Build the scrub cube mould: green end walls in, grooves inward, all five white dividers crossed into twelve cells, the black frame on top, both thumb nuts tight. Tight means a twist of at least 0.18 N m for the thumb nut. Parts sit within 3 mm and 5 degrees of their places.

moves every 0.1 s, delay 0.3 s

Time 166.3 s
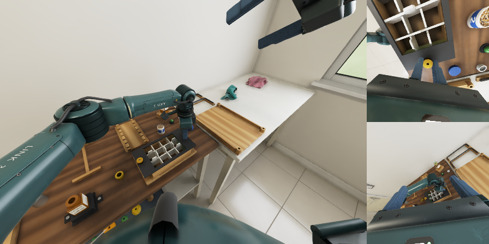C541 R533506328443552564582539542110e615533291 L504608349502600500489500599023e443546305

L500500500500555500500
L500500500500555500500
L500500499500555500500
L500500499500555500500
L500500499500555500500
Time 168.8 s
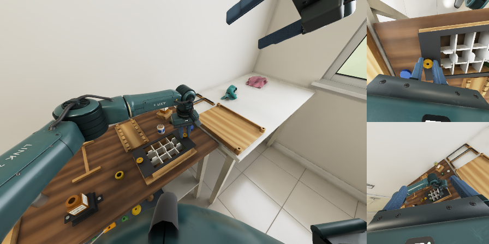C541 R533506328443552564582539542110e615533291 L504608349502600500402502479023e443545305

L499499501500533500500
L500499501500513500500
hold
hold
L500499501500491500515
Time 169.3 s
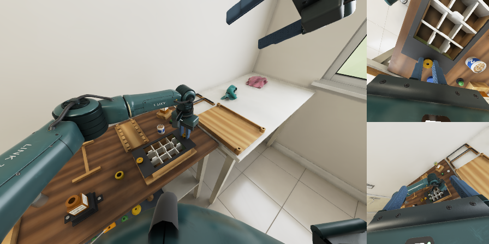C541 R533506328443552564582539542110e615533291 L504608349502600500420502560023e443545305

L500499501500480500500
L500499500500464500500
L500500500500452500500
L500500500500445500500
L500501500500444500500
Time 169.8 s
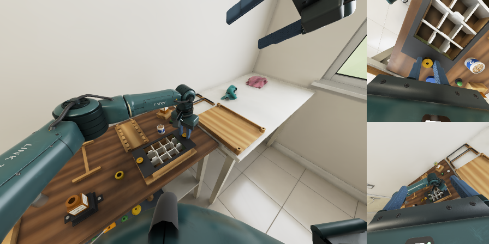C541 R533506328443552564582539542110e615533291 L504608349502600500414502552035e443545305

L500501499500444500500
L500500500500445500500
L500500500500445500500
L500500500500444500500
L500500500500444500500
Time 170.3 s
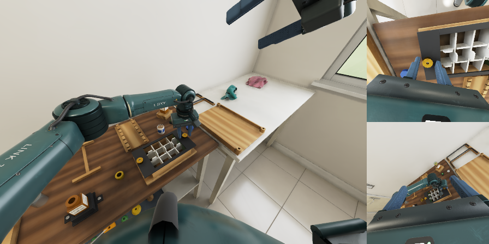C541 R533506328443552564582539542110e615533291 L504608349502600500408502462038e443545305

L500500500500444500500
L500500500500444500500
L501500500500445500500
L500500500500445500500
L500500500500444500500
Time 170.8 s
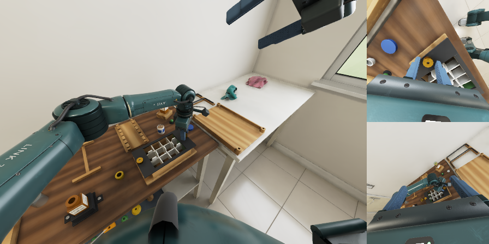C541 R533506328443552564582539542110e616533291 L504608349502600500482500402038e443545305

L500500500500444500500
L500500500500444500500
L500500500500444500500
L500501500500444500500
L500501500500445500500
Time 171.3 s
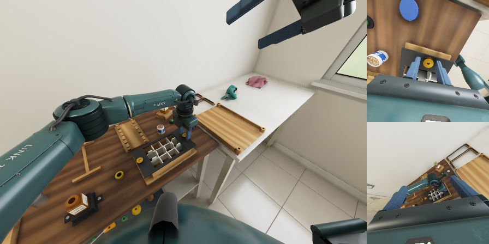C541 R533506328443552564582539542110e616533291 L504608349502600500573499431038e443545305

L500500500500445500500
L500500500500444500500
L500500499500444500500
L500500499500444500500
L500500500500444500500
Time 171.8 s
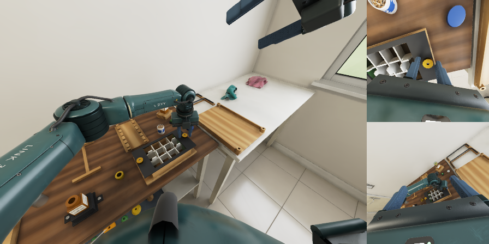C541 R533506328443552564582539542110e615533291 L504608349502600500597498523038e443546305

L500501500500445500500
L500500500499447500500
L500500500499458500500
L500500500500471500500
L500500500500485500500
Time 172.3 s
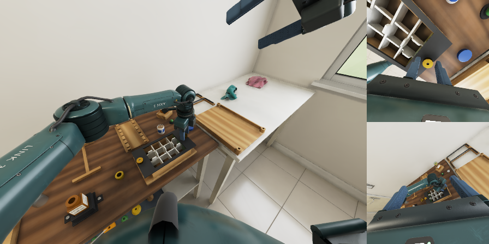C541 R533506328443552564582539542110e615533291 L504608349502600500533499594038e443546305

hold
hold
L500500500500501500462
hold
hold
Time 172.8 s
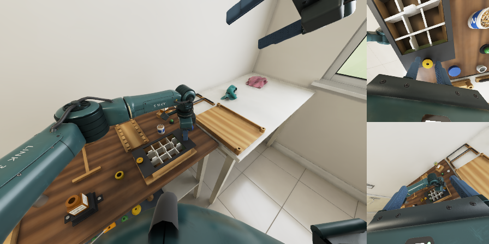C541 R533506328443552564582539542110e615533291 L504608349502600500487501599038e443546305

hold
hold
hold
hold
hold
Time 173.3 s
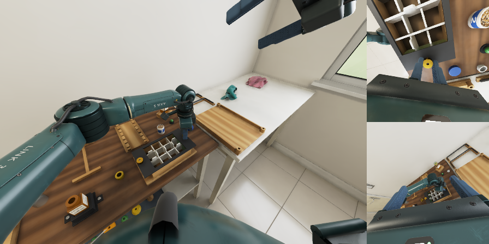C541 R533506328443552564582539542110e615533291 L504608349502600500488501599023e443546305

L500500500500521500500
L500500500500542500500
L500500500501552500500
L500500500500553500500
L500500500500554500500
L500500500500554500500
L500500499500554500500
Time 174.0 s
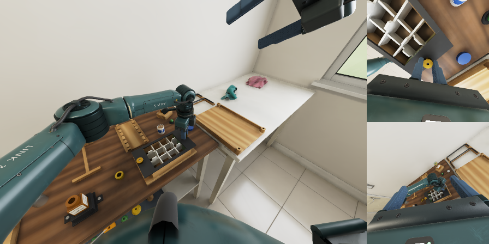C541 R533506328443552564582539542110e615533291 L504608349502600500543499590023e443546305

L500500499500553500500
L500500499500553500500
L499500499500554500500
L499500499500554500500
L499500499500553500500
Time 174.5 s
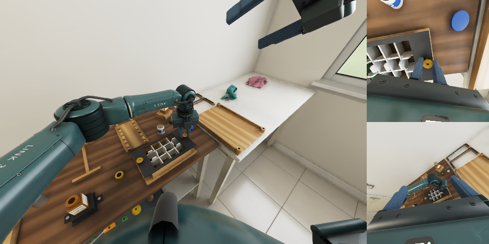C541 R533506328443552564582539542110e615533291 L504608349502600500599498516023e443546305

L499500499500553500500
L499500499500554500500
L499500499500554500500
L498500499500553500500
L498500500500553500500
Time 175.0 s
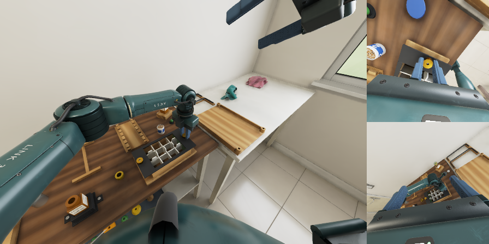C541 R533506328443552564582539542110e615533291 L504608349502600500570499429023e443545305

L498500500500554500500
L498500500500554500500
L498499500500553500500
L498499500500553500500
L498499500500551500500
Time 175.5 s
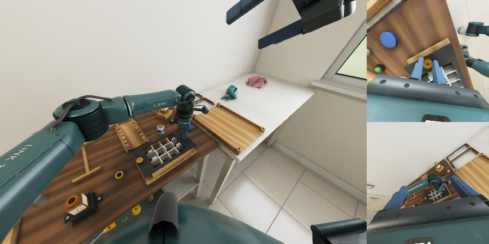C541 R533506328443552564582539542110e615533291 L504608349502600500481500402023e443545305

L498499501500539500500
L499499501500525500500
L499499501501517500500
L499499501501515500500
L499499501500515500500
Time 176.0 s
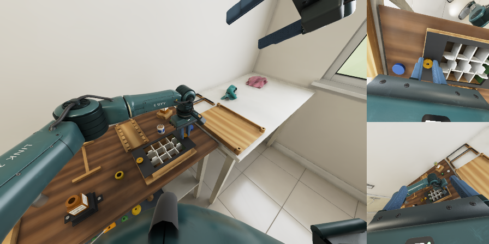C541 R533506328443552564582539542110e615533291 L504608349502600499415502447023e443545305

L499499501500515500500
L499499501500515500500
L499499501501516500500
L499499501501516500500
L499499501500515500500
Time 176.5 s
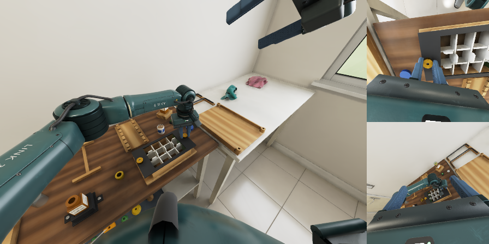C541 R533506328443552564582539542110e615533291 L504608349502600499404502472023e443545305

L499499501500510500500
hold
hold
L499499501501501500515
hold
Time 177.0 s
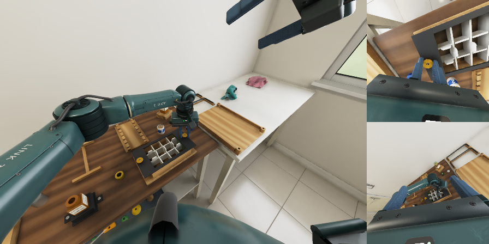C541 R533506328443552564582539542110e615533291 L504608349502600499400502493023e443545305

hold
hold
L500499499
L498491497500499500500
L493482494500496500504
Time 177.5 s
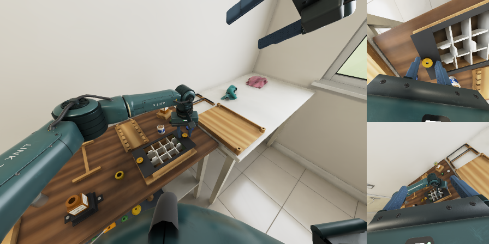C541 R533506328443552564582539542110e616533291 L504608349502600500400502494038e442545305

L482481487500490500500
L471487479499485500500
L466494474499483500500
L465497473499482500500
L465499473499482500500
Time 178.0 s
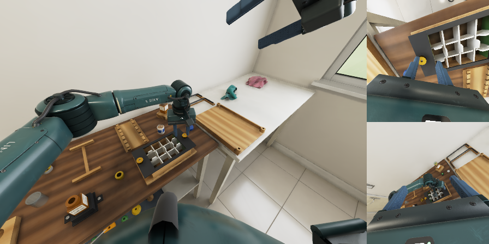C541 R533506328443552564582539542110e615533291 L499602345502600501401502484042e437542305

L465499473499481500500
L465499473500481500500
L465498473500482501500
L465498473499482501500
L466499473499482500500
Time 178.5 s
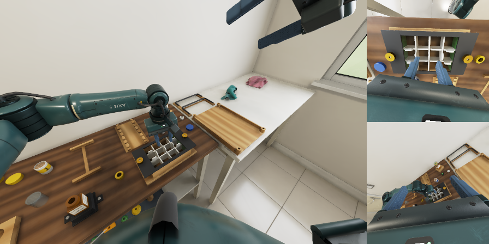C541 R533506328443552564582539542110e616533291 L481600332502600500412502453042e414540299

L467501474499483500500
L471504477499485500500
L481510486499490500500
L492515494
L498512498500499500500
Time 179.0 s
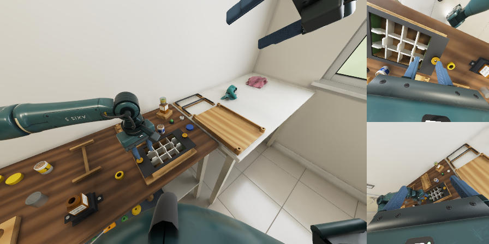C541 R533506328443552564582539542110e616533291 L463600318502600500430502428042e395539288

L500506499
hold
hold
hold
hold
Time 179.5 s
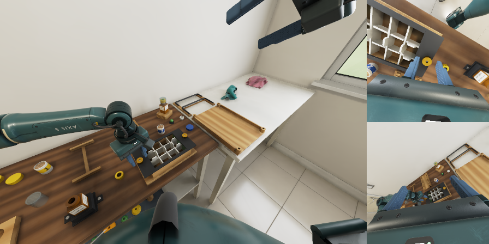C541 R533506328443552564582539542110e616533291 L459604315502600500435502424042e390542284

hold
L499504501
L499508503500500501500
L499509502
L500507501
L500505500
hold
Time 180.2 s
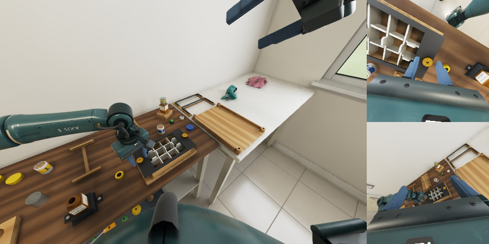C541 R533506328443552564582539542110e616533291 L459606316501600500435501424042e391543284

hold
L500499500500500500460
L500500500500500500460
L499500500500500500460
hold
L500500500500500500460
hold
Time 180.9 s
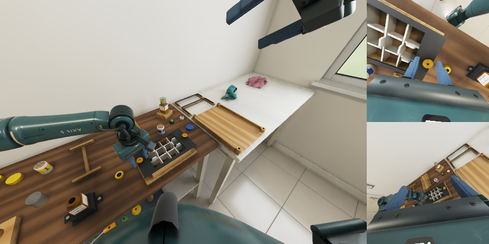C541 R533506328443552564582539542110e615533291 L459608316501600500435501424042e391544284

hold
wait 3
L500500500500505500500
L500500500500511500500
L500500500500514500500
L500500500500514500500
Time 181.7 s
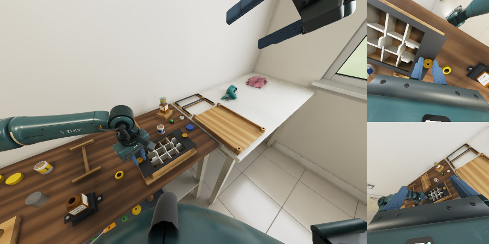C541 R533506328443552564582539542110e616533291 L459608316501600500435501424023e391544284

L500500500499514500500
L500500500499514500500
L500500500500510500500
hold
hold
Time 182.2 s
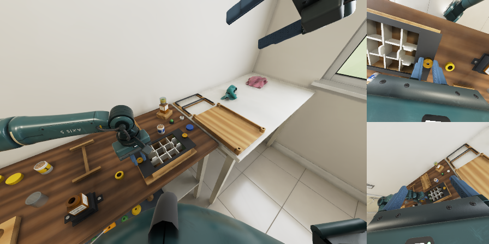C541 R533506328443552564582539542110e615533291 L459608316501600500421501439023e391544284

L500500500500501500515
hold
hold
hold
hold
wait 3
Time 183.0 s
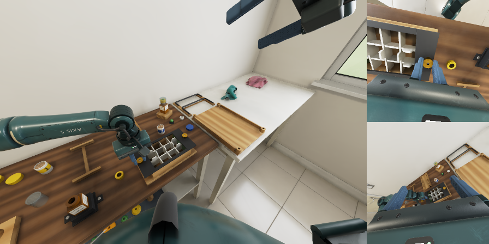C541 R533506328443552564582539542110e615533291 L459608316501600500417501445024e391544284

L500498500
L500489500
L500477500
Re500500500 L501464500e499480500
L500456501
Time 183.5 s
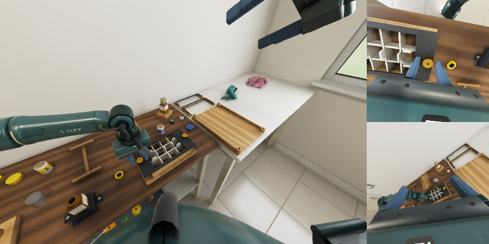C541 R533506328443552564582539542110e615533291 L459607316501600500416501445038e391543284

L500460501
L500470500
L500484500
L500494500
hold
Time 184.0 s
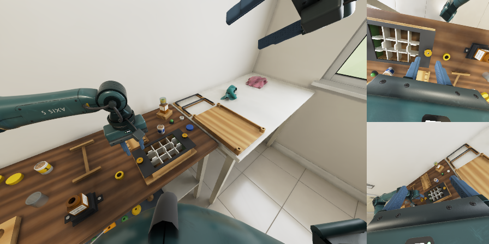C541 R533507328443552564582539542110e615533291 L459589316501600500416501446038e390535284

hold
hold
hold
hold
hold
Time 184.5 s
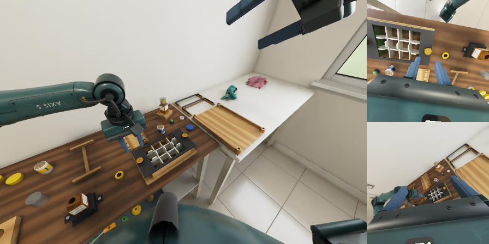C541 R533507328443552564582539542110e615533291 L459586316501600500416501446038e390533284

hold
hold
hold
hold
hold
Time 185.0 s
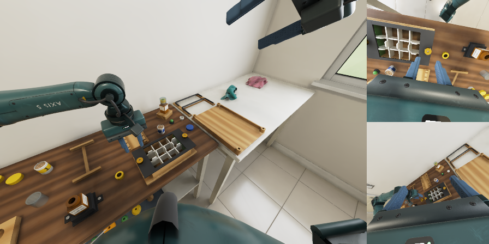C541 R533507328443552564582539542110e615533291 L459586316501600500416501445038e390533284

done
